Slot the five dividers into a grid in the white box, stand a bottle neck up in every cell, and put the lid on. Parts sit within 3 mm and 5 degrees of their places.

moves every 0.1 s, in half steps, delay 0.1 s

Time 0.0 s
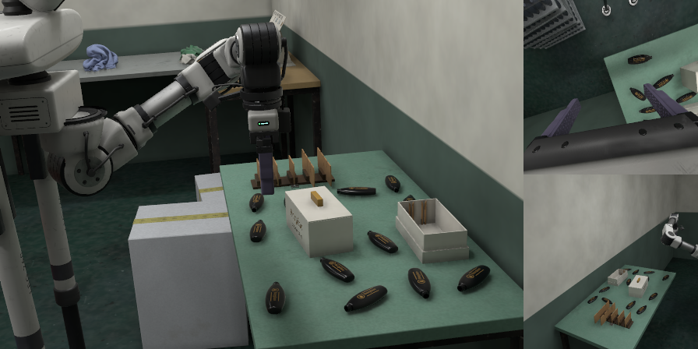C520 R498602523500600500498500600110e476566608

hold
B502502501
B508508503
B517517506
B526525510
B534532513
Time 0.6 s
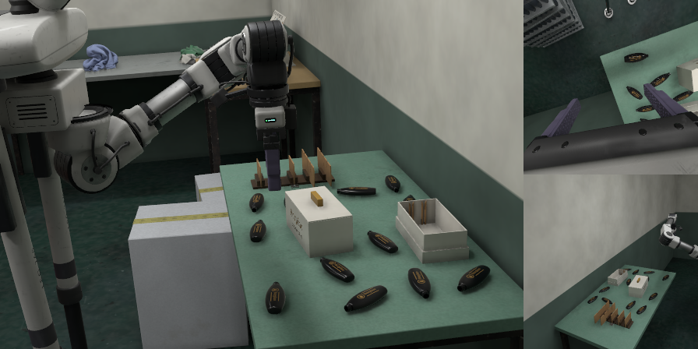C520 R502602529500600500497500600110e478566612

B539537514
B541540515
B542541516
B541541516
B538538514
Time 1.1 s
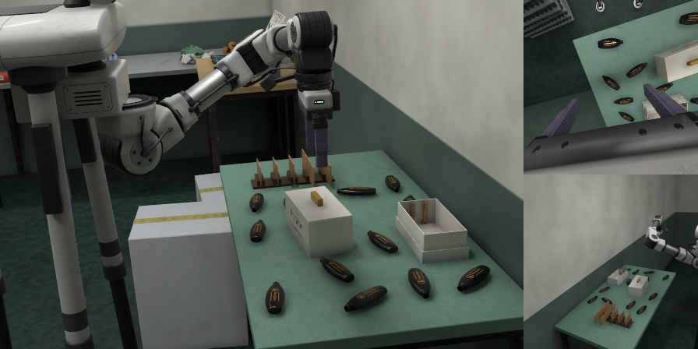C520 R523602558500600500491500600110e494566638

B533533512
B527526510
B519518507
B510509504
hold
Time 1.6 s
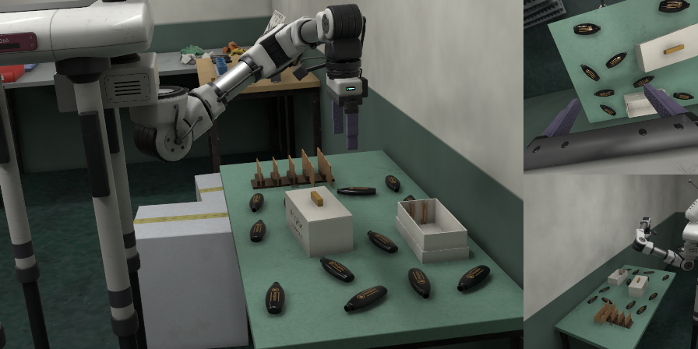C520 R537602579500600500488500599110e507566660

hold
hold
hold
hold
hold
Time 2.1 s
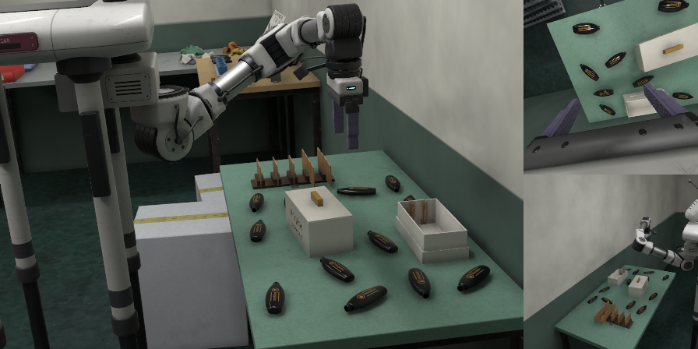C520 R537602579500600500488500599110e507566661

hold
E490498
E466494
E439490
E422487
E429488
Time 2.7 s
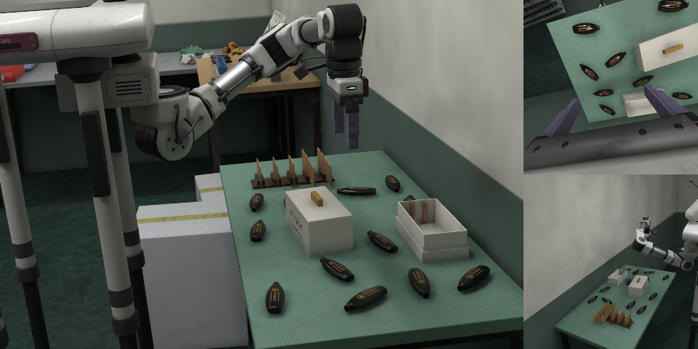C520 R537602579500600500488500599110e507566661

hold
hold
hold
hold
hold
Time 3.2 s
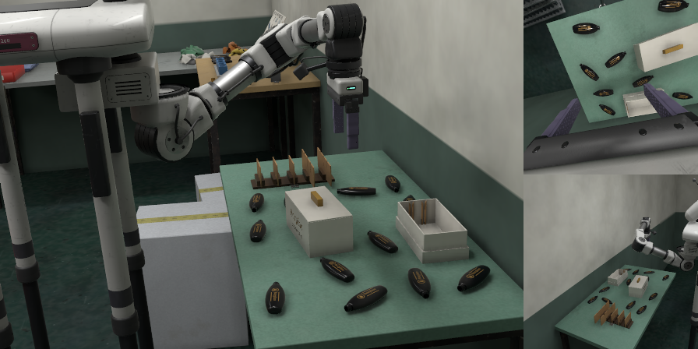C520 R537602579500600500488500599110e507566661

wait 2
R500504510500498500460
R500510528500492500460
R500520563500482500460
R499530595500474500500
R499538617500468500500
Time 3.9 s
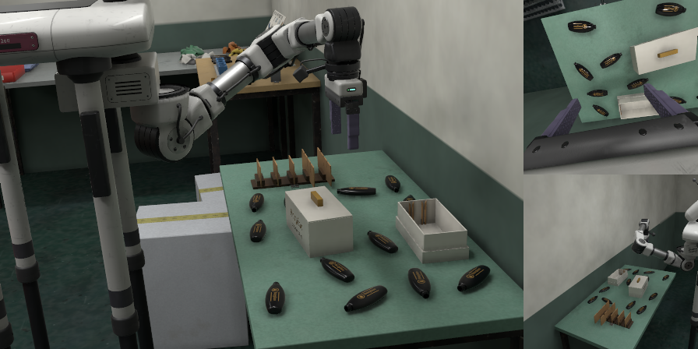C520 R537605587500600500479500598103e504567666

R500542628500466500460
R499542630500464500460
R499542630500464500460
R499542630502464502460e413528565
R499542630502466502461
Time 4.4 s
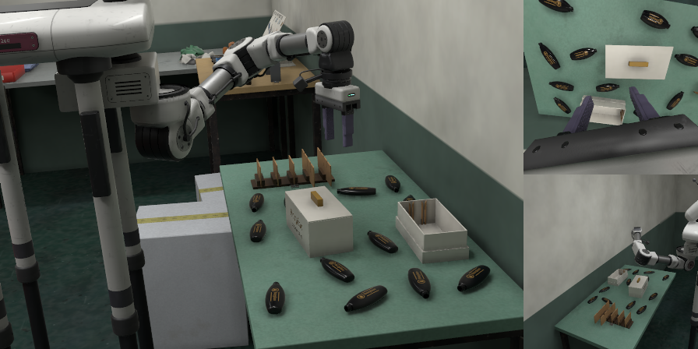C520 R537615619501600499451501587056e485576688

R499542630502466500500
R499542630500464500500
R501544630500464500500
R501544630502464500500
R499542630502464500500
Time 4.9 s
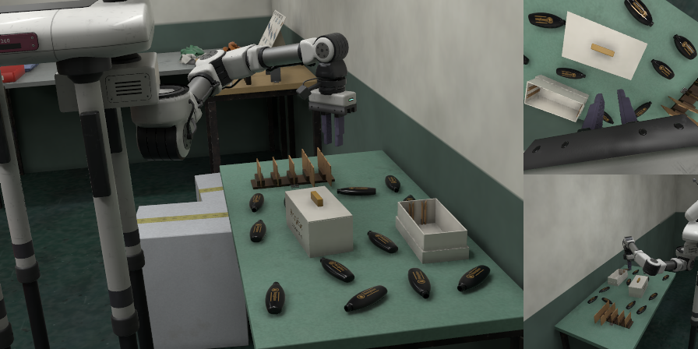C520 R537626652500600499427501568024e464585700

R499542630502464500500
R499542630502464500500
R499544630502464500500
R499542630500466498500
R501542630500466498500
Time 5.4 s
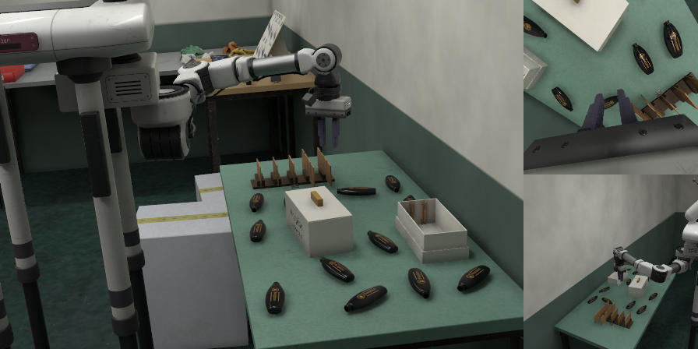C520 R537637685499600500409500541024e451591704

R502542628502464500500
R502542628502464500500
R501542630502464498500
R501542630502464498500
R502542628502466500500
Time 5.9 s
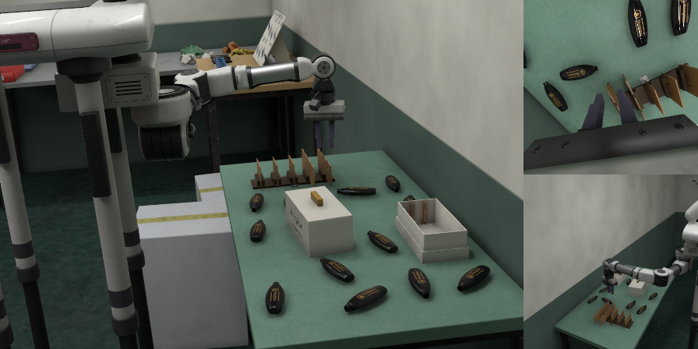C520 R537648718500600500401500511024e447597705

R503538620502468500500
R503532598502474500500
R503520567502480498500
R503510535
R502502512
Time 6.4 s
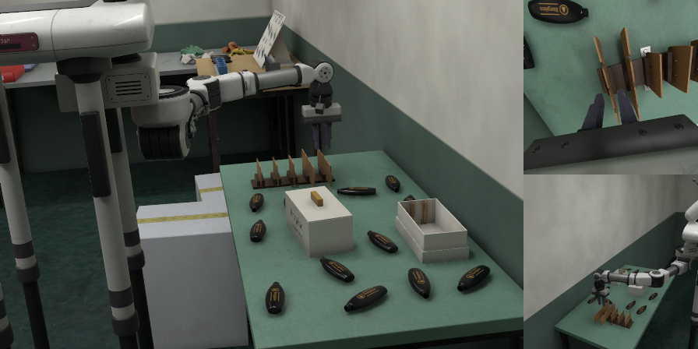C520 R537656743500600500401500488024e454601705

hold
R502500498500500500500
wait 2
R503516496
R503532492
R504546490
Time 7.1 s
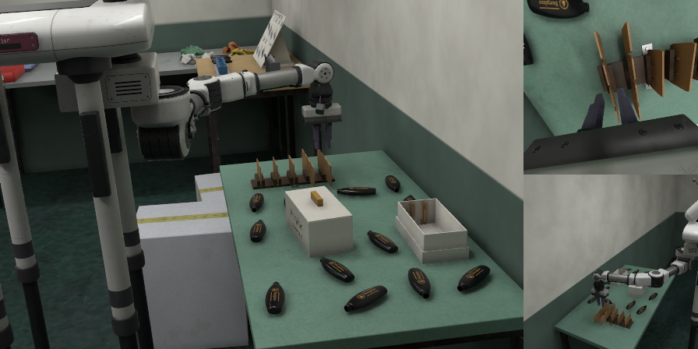C520 R537657743500600500401500488024e455602705

R503544494
R502536498
R500526500500500500476
R500514500
hold
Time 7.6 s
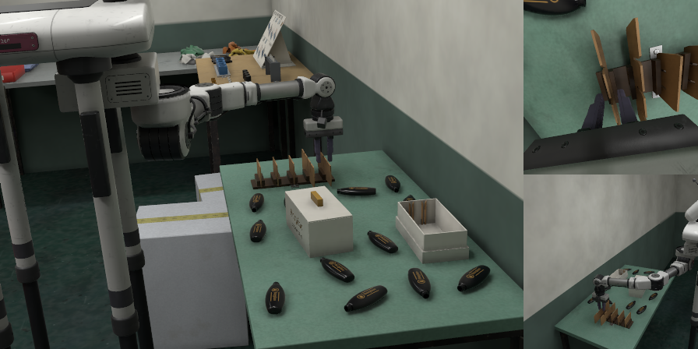C520 R538667742500600500401500488024e455606705

hold
hold
hold
R500496500
R500482500
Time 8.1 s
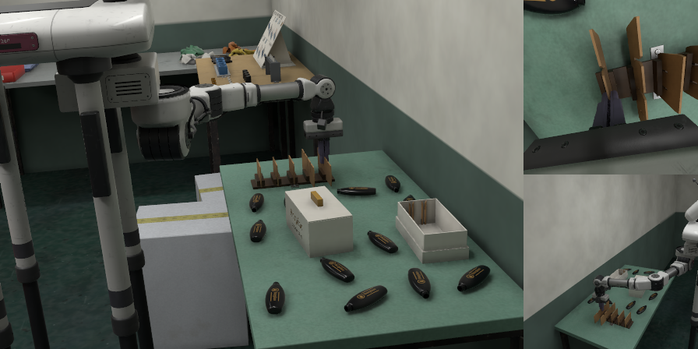C520 R538668742500600500401500488002e455607705

R503464496
R509448481
R519446458
R534458425
R549472396
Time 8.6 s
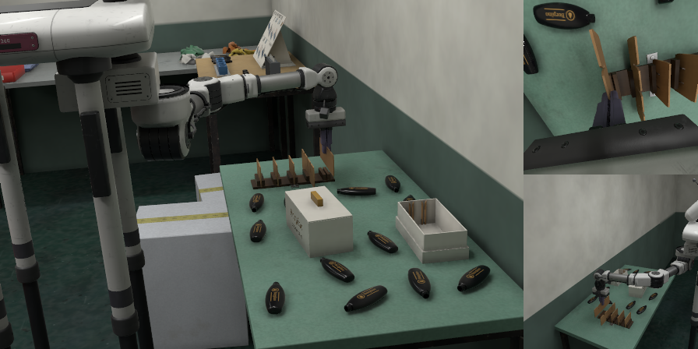C520 R540657736500600500401500487002e455602705

R558480380
R559482374
R557482373
R557482373498502500500
R558480376
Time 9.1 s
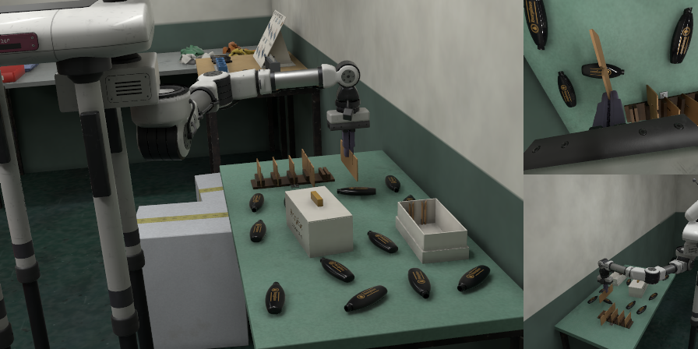C520 R554652706500600500401500488002e463598703

R558480376e562496478
R558480376
R558482376
R558482376
R558482376
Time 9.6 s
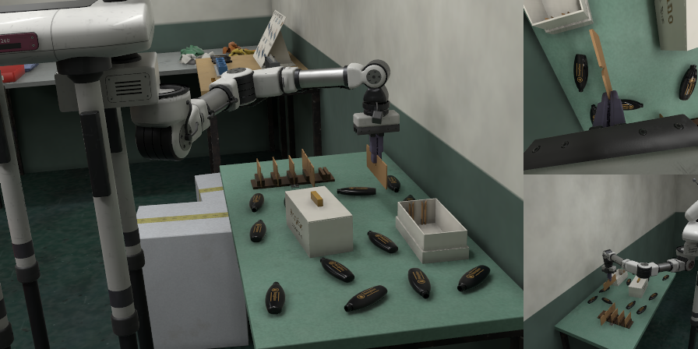C520 R569647674500600500401500488002e479596696

R558482376
R558480376
R556480375
R556484375500502500500
R558500378
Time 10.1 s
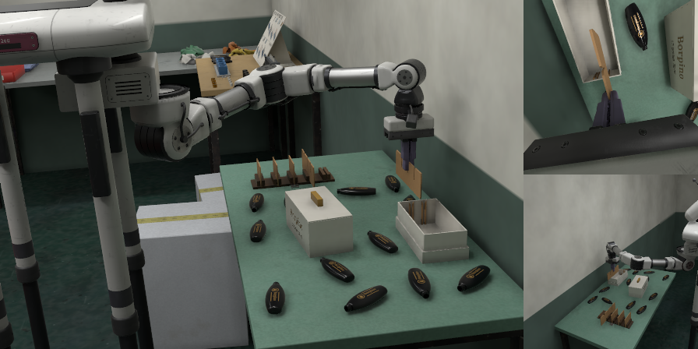C520 R584642642500600500401500488002e500593682

R555518383
R544536406
R531542432
R516530466
R506512489
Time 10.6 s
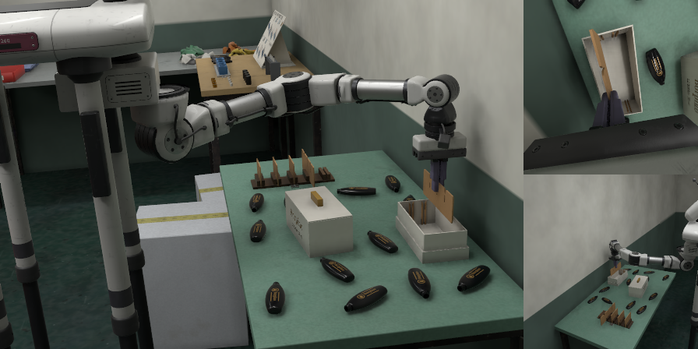C520 R595649618499600500401499489002e516595664

hold
hold
R497506504
R495512507
R497518508
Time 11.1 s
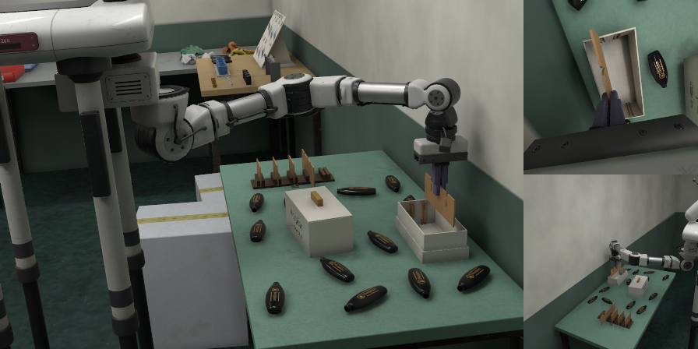C520 R595650618500600500401500489002e516596663

R499522504
R500528500
R500534500
R500540500
R500546500
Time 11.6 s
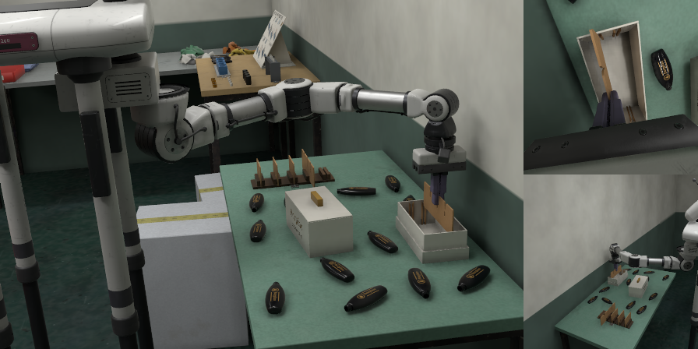C520 R594657619499600500401499489002e516599664

R500546500500500498500
R500542500
R500534500
R500526500
R500514498
